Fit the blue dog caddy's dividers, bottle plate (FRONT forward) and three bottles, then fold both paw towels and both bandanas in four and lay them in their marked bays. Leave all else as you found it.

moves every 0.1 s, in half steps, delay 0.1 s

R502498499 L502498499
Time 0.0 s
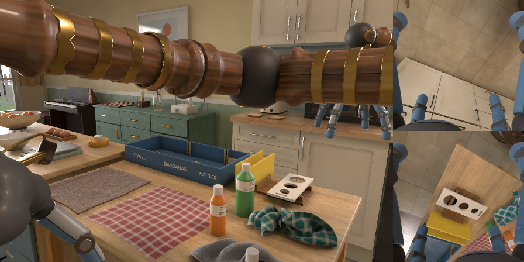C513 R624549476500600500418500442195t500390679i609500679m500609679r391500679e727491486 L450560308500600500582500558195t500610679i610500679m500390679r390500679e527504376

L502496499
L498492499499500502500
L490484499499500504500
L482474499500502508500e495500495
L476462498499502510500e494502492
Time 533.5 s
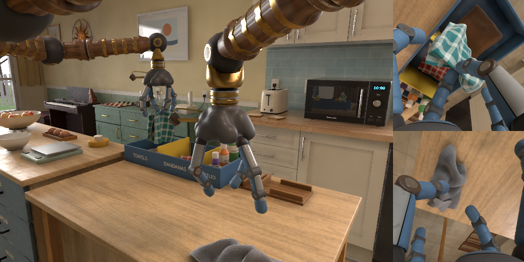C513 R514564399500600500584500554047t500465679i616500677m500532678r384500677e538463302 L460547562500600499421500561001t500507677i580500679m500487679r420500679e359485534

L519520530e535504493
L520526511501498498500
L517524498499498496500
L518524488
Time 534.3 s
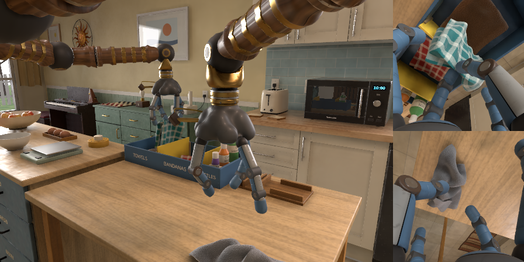C513 R514564399500600500584500554047t500465679i616500677m500532678r384500677e538463302 L470559564502600498420503560001t500507677i580500679m500487679r420500679e369491531

L516524486
L514522485499500498500
L515520483499500498500
L514518485497500495500
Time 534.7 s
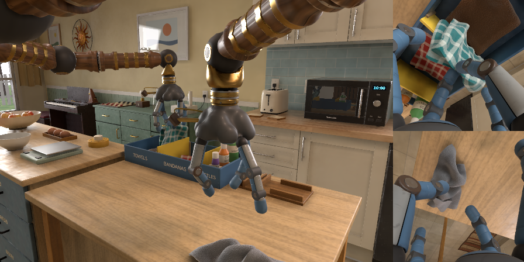C513 R514564399500600500584500554047t500465679i616500677m500532678r384500677e538463302 L474564561504600497420506560001t500507677i580500679m500487679r420500679e371495530

L514518487e516508494
L512518487497500497500
L514516487497500495500
L514518485
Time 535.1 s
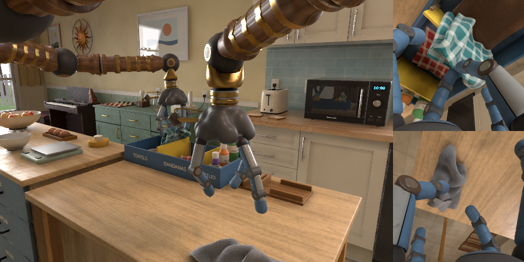C513 R514564399500600500584500554047t500465679i616500677m500532678r384500677e538463302 L478569558507600494421509560001t500507677i580500679m500487679r420500679e373497529

L514516485499500498500
L514516487497500495500
L514516487497500495500
L514516485497500495500
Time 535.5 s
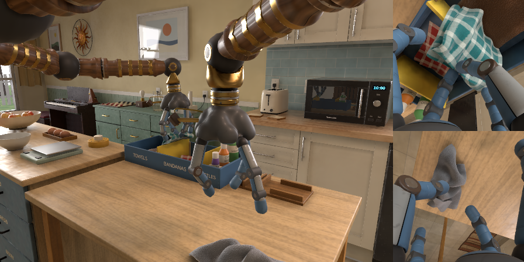C513 R514564399500600500584500554047t500465679i616500677m500532678r384500677e538463302 L482573555510599493421512560001t500507677i580500679m500487680r420500679e375500528

L514516485
L512516487499500498500
L514516487497500497500
L513516489497500495500
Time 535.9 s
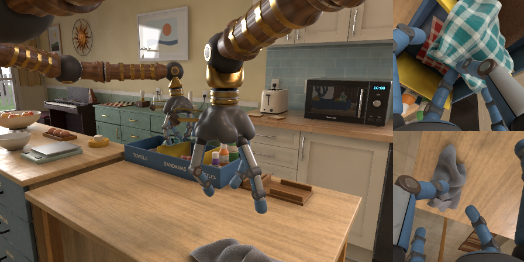C513 R514564399500600500584500554047t500465679i616500677m500532678r384500677e538463302 L485576552512599491421515560001t500507677i580500679m500487680r420500679e377503526

L511516489
L512516487499500496500
L512516487
L512516487499500498500e519502492
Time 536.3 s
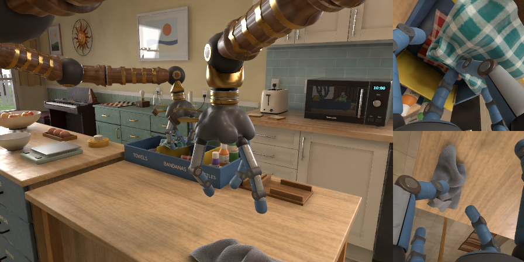C513 R514564399500600500584500554047t500465679i616500677m500532678r384500677e538463302 L488580550514598490422517559001t500507677i580500679m500487680r420500679e378505525

L512516487497500497500e521506491
L511516489497500497500e517508490
L511516489497500495500e517510492
L513514489e515510490
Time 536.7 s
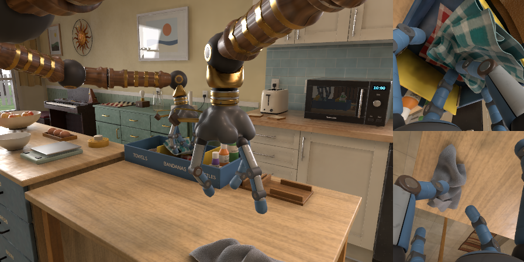C513 R515564399500600500584500554047t500465679i616500677m500532678r384500677e538463302 L492584547516598487422520559001t500507677i580500679m500487680r420500679e381507524

L512514487499500498500e518514488
L512512487499500498500
L511512489499500496500
L511512489
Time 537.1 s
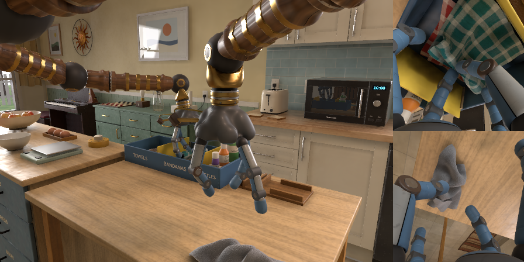C513 R514564399500600500584500554047t500465679i616500677m500532678r384500677e538463302 L496588544518597486423523559001t500507677i580500679m500487680r420500679e383510522

L509512490499500498500
L509510490
L509510490
L509510490
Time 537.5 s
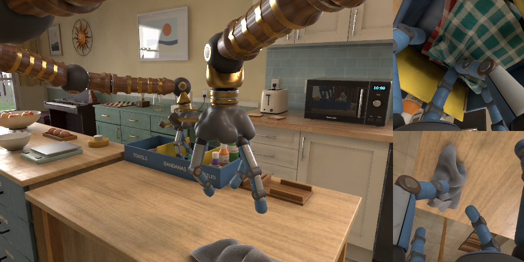C513 R514564399500600500584500554047t500465679i616500677m500532678r384500677e538463302 L499591542519597486423524559001t500507677i580500679m500487680r420500679e386511521

L509510490499500498500
L509510490
L509510490
L509508488
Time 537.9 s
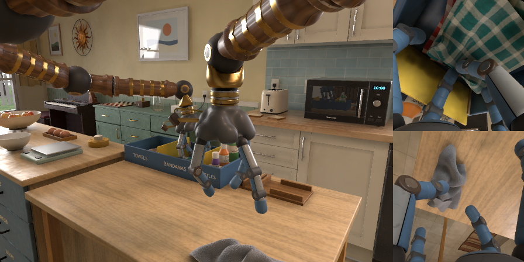C513 R514564399500600500584500554047t500465679i616500677m500532678r384500677e538463302 L501593540520597485423525559001t500507677i580500679m500487680r420500679e388513519

L509508490501500498500
L503504495
L499500498
hold
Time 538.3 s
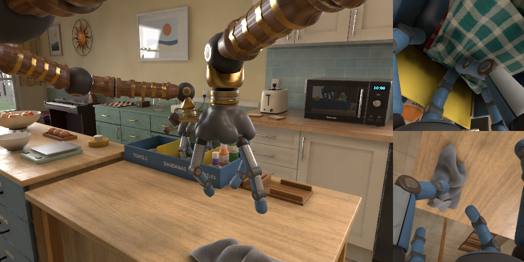C513 R514564399500600500584500554047t500465679i616500677m500532678r384500677e538463302 L503595539520597485423525559001t500507677i580500679m500487680r420500679e389514518

hold
L498498499
hold
L499498498
L501502496498500499500
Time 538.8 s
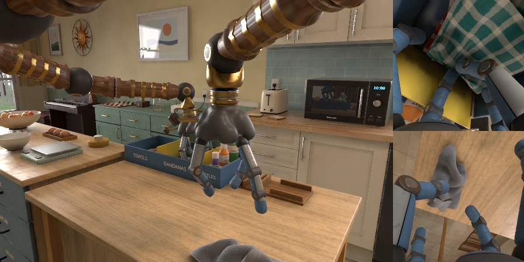C513 R514564399500600500584500554047t500465679i616500677m500532678r384500677e538463302 L503595539520597485423525559001t500507677i580500679m500487680r420500679e389514518

L504504493
L503504495
L501502496
hold
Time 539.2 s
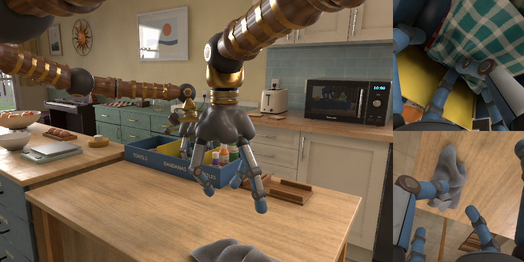C513 R514564399500600500584500554047t500465679i616500677m500532678r384500677e538463302 L504596538520597484423526558001t500507677i580500679m500487680r420500679e391514517

hold
hold
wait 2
L498496499
hold
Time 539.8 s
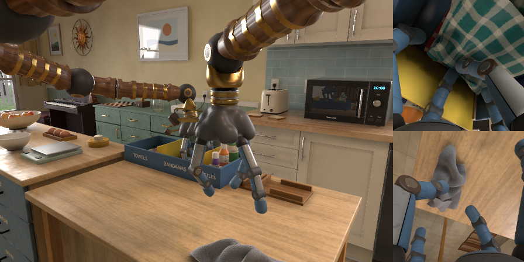C513 R514564399500600500584500554047t500465679i616500677m500532678r384500677e538463302 L504596538520597484423526559001t500507677i580500679m500487680r420500679e391514517

hold
hold
L496498499t500512503m500501499
hold
Lt500512503
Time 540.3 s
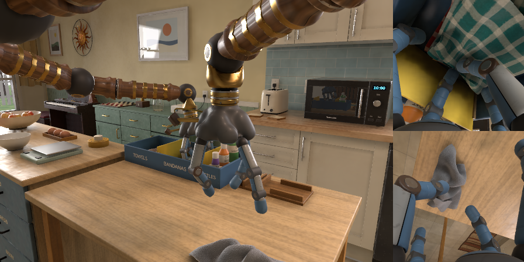C513 R514564399500600500584500554047t500465679i616500677m500532678r384500677e538463302 L504596538520597484423526559007t500515679i580500679m500489678r420500679e391514517

Lt500512502
Lt500512502
Lt500512501
Lt500505499
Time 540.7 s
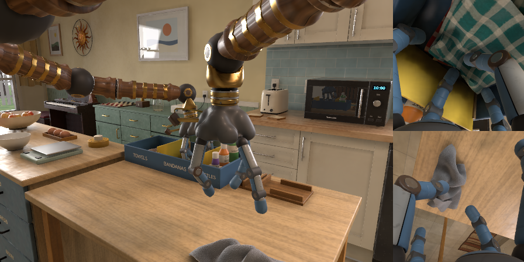C513 R514564399500600500584500554047t500465679i616500677m500532678r384500677e538463302 L504596538520597484423526559022t500530682i580500679m500488679r420500679e391514517

Lt500500497
hold
Lt500499499
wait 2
L496496499
L496492499
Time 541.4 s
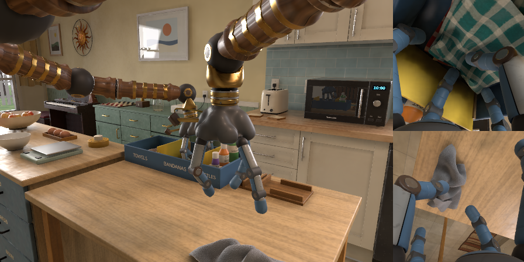C513 R514564399500600500584500554047t500465679i616500677m500532678r384500677e538463302 L504596538520597484423526559022t500530679i580500679m500488679r420500679e391514517

L496488499
L496484499
L496480499502500501500e508484502
L496478499
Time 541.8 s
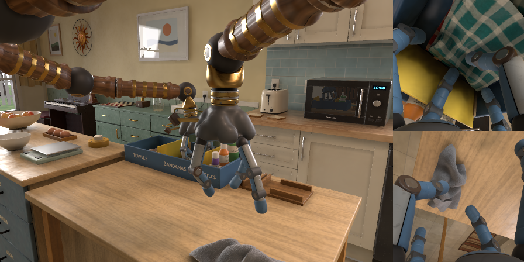C513 R514564399500600500584500554047t500465679i616500677m500532678r384500677e538463302 L504593538520597484423526559022t500530679i580500679m500488679r420500679e390512518

L496478499
L496478499499500502500
L495470503503500505500
L493462504505500505500
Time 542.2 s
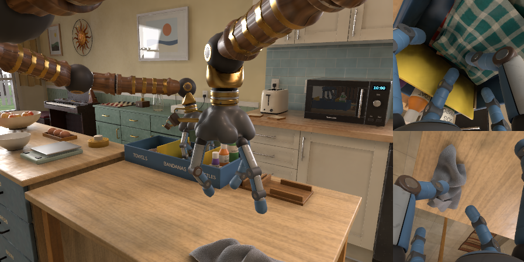C513 R514564399500600500584500554047t500465679i616500677m500532678r384500677e538463302 L504589538519597485423524559022t500530679i580500679m500488679r420500679e390509519

L491458504506500508500
L489456503506500510500
L489454501506500510500
L486456496506502508500e512468503
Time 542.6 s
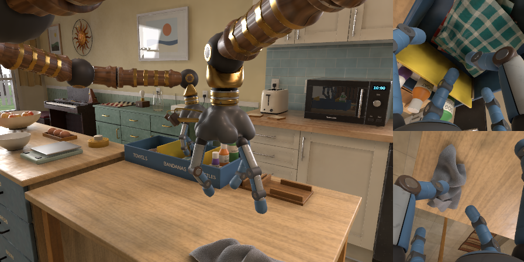C513 R514564399500600500584500554047t500465679i616500677m500532678r384500677e538463302 L502580539513599490421517560022t500530679i580500679m500488679r420500679e391503520

L477456484506506508500e496466509
L466460472507510506500
L461466461505512505500
L455474451501514502500
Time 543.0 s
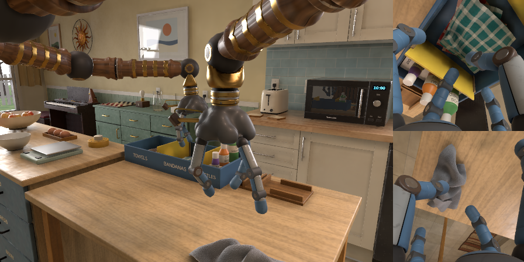C513 R514564399500600500584500554047t500465679i616500677m500532678r384500677e538463302 L497571535508600495424510564022t500530679i580500679m500488679r420500679e386498524

L454480447501516502500
L455482445501516502500e474498512
L457480443499516504500e475494510
L455478445499516504500e475494510
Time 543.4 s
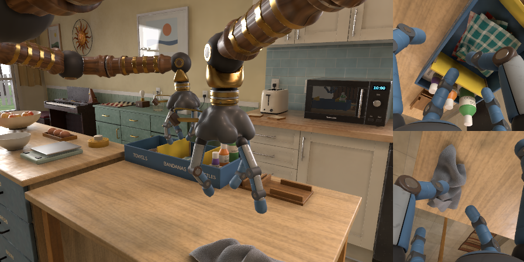C513 R514564399500600500584500554047t500465679i616500677m500532678r384500677e538463302 L489567525506600496431507572022t500530679i580500679m500488679r420500679e380498527

L455478445501516502500e477494508
L454480447501516502500e475496508
L454480447499516502500e484496506
L455480445499516504500e482498506
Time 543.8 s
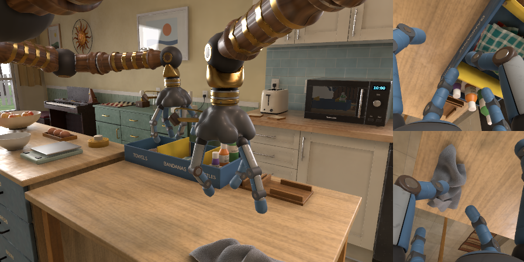C513 R514564399500600500584500554047t500465679i616500677m500532678r384500677e538463302 L478562512504600497441505581022t500530679i580500679m500488679r420500679e371496530

L457480445501516504500e486494505
L457480445501516502500e486492505
L455480445501516502500e491490504
L456478447501516504500
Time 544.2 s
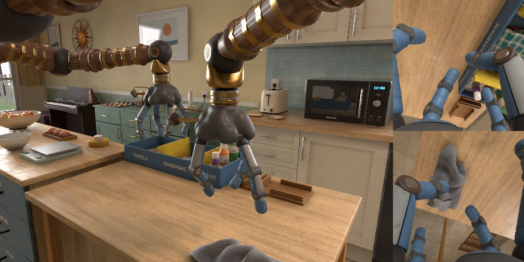C513 R514564399500600500584500554047t500465679i616500677m500532678r384500677e538463302 L469558500502600499451502587022t500530679i580500679m500488679r420500679e367494531

L459480452501514504500
L466484458499512502500
L475490471499508502500
L484494481499506502500
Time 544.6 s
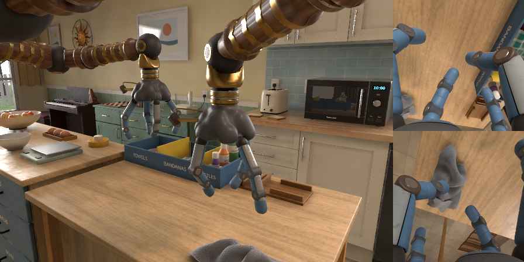C513 R514564399500600500584500554047t500465679i616500677m500532678r384500677e538463302 L461554490501600500460500592022t500530679i580500679m500488679r420500679e365493532

L492496492
hold
hold
hold
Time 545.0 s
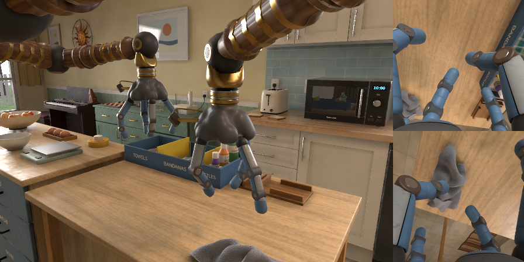C513 R514564399500600500584500554047t500465679i616500677m500532678r384500677e538463302 L460554488500600500462500592022t500530679i580500679m500488679r420500679e365493532

Lt500512499i490500500r510500500
Lt500514501
Lt500524505r509500500
Lt500524504
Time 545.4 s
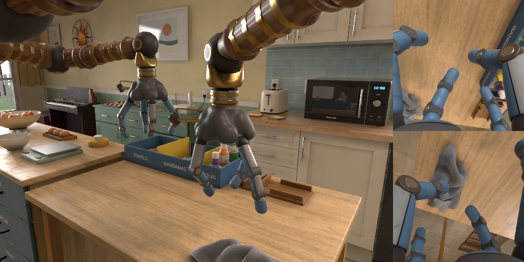C513 R514564399500600500584500554047t500465679i616500677m500532678r384500677e538463302 L460554488500600500462500592034t500541679i572500679m500488679r428500679e366493532

Lt500525503
Lt500525500
Lt500525499
Lt500525497
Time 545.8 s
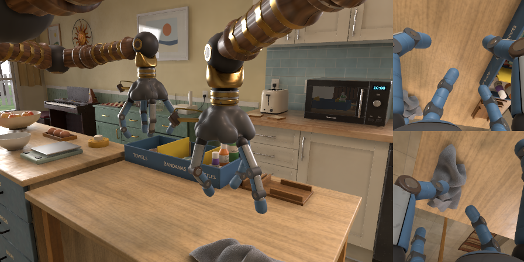C513 R514564399500600500584500554047t500465679i616500677m500532678r384500677e538463302 L460554488500600500462500592062t500569683i570500679m500488679r430500679e366493532

Lt500525495
Lt500525493
Lt500524492
Lt500524490
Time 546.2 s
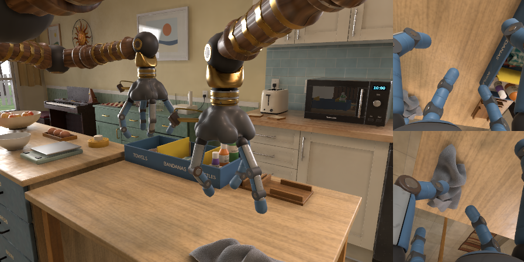C513 R514564399500600500584500554047t500465679i616500677m500532678r384500677e538463302 L460554488500600500462500592098t500605677i570500679m500488679r430500679e366493532

Lt500521490
L499498502499498498500t500516492
L505498505t500511494
L511500513497496497500t500508495
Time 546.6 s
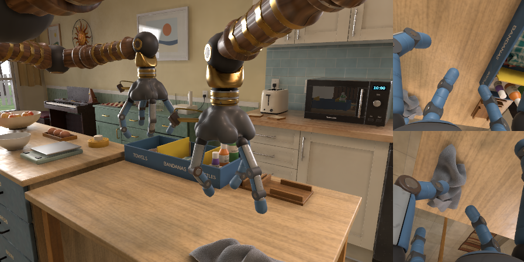C513 R514564399500600500584500554047t500465679i616500677m500532678r384500677e538463302 L460554489501600499461501592123t500631666i570500679m500488679r430500679e365494532

L515500521495492497500t500507496
L520500526493490494500t500506497
L523500529492490492500t500506497e496508499
L525500529492490492500t500506496
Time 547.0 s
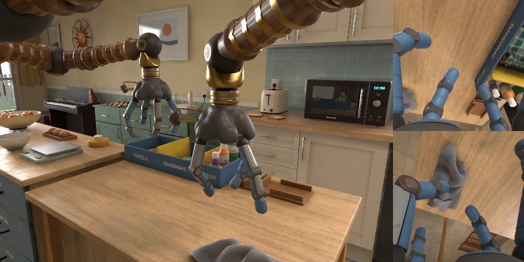C513 R514564399500600500584500554047t500465679i616500677m500532678r384500677e538463302 L465554493504600495456506589132t500640661i570500679m500488679r430500679e364496532

L525500529494490492500t500507495
L525500529494488492500t500507494
L525500529494488492500t500506495
L523500529491490494500t500504496
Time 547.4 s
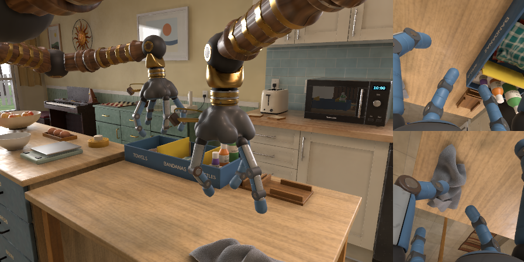C513 R514564399500600500584500554047t500465679i616500677m500532678r384500677e538463302 L472554500509599490449514585140t500648655i570500679m500488679r430500679e364498531

L523500529491490494500
L525500529494488492500e505508497
L525500529494488492500e505508497
L525498529494490492500e505508497
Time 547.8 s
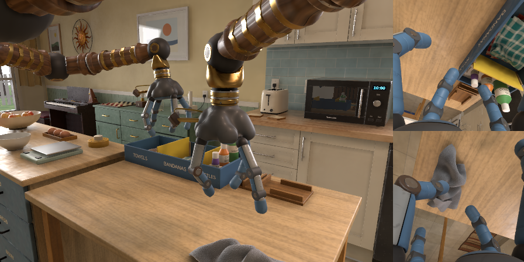C513 R514564399500600500584500554047t500465679i616500677m500532678r384500677e538463302 L478555506515598485443521579140t500648655i570500679m500488679r430500679e365500530

L526500528494490492500
L526500528492488492500
L523500529492488492500
L523500529494490492500
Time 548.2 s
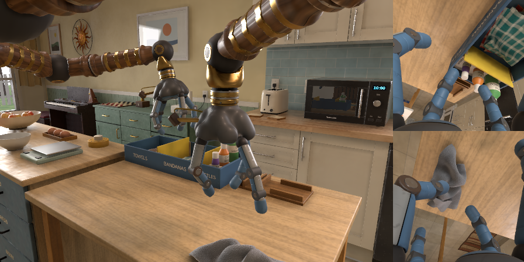C513 R514564399500600500584500554047t500465679i616500677m500532678r384500677e538463302 L485555513521596480438529573140t500648655i570500679m500488679r430500679e366503530

L525500529494490492500
L525500529493488494500
L525500529493488494500e514504495
L523500529494488492500e514504495
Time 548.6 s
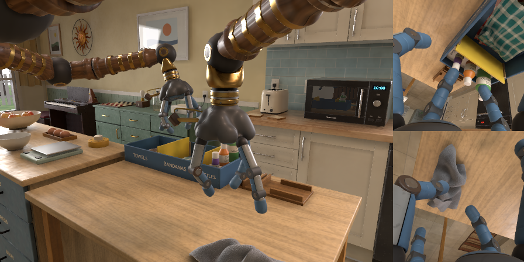C513 R514564399500600500584500554047t500465679i616500677m500532678r384500677e538463302 L490555518527594477434535567140t500648655i570500679m500488679r430500679e368505529

L523500529492490492500e514508493
L524502527492490492500e516508494
L524502527494488492500
L525504529494488492500
